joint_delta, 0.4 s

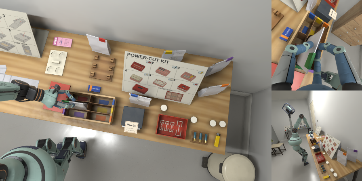R joints 15 25 132 103 -50 67, 278 -282 183, -19 -74 -64, -97 22 3, 13, tips 0 -19 147, 9 8 145, -10 8 145. Torso joints 284. Base. Camera 97 -597 1222, 21 -2 -98, -7 -100 0

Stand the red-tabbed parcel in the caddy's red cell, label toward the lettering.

R500496499505499493523t500490499i515506502m486505502 B500500500
